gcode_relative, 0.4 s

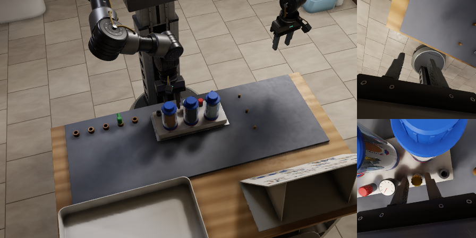R 475 -127 76, 31 -4 -95, -10 -99 0, 34. L 442 357 209, 0 0 -100, 10 -99 0, 50. Base. Camera 1322 -400 1200, -56 19 -81, 36 93 -3

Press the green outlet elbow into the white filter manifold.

T1 G91 G1 X-8.5 Y-43.3 Z32.6 A-0.1 B0.3 C0.0 S37.5
